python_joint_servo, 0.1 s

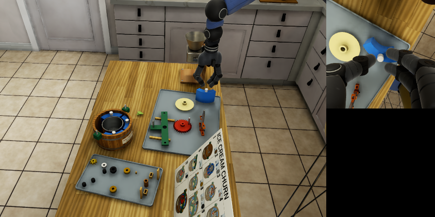R joints 112 71 -128 118 -71 -1 -71, 588 -497 120, -1 1 -100, -90 -44 0, 16, tips 0 -20 177, 15 19 178, -15 19 178. Torso joints 869. Base. Camera 581 627 947, 14 -73 -67, -98 -20 1
arm.servo_j([1.960, 1.232, -2.240, 2.059, -1.245, -0.020, -1.242])
arm.gripper.move(0.016)
arm.move_thumb(0.000, -0.020, 0.177)
arm.move_index(0.015, 0.019, 0.178)
arm.move_middle(-0.015, 0.019, 0.178)
torso.move(0.869)
base.move(0.000, 0.000, 0.000)

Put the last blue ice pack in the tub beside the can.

arm.servo_j([1.956, 1.232, -2.241, 2.063, -1.243, -0.028, -1.234])
arm.gripper.move(0.017)
arm.move_thumb(0.000, -0.021, 0.177)
arm.move_middle(-0.015, 0.020, 0.178)
